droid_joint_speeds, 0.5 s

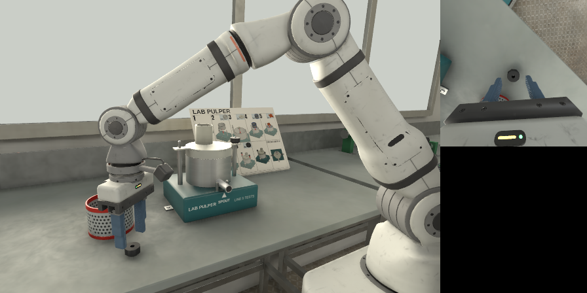R joints -62 32 91 0 57 18, 332 505 46, 0 0 -100, -69 72 0, 52. Torso joints 407. Camera -162 568 332, 86 -46 -21, -47 -88 2

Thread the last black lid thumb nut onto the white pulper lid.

[0.00, 0.07, 0.07, 0.00, -0.14, 0.00, 0.53, 0.000]
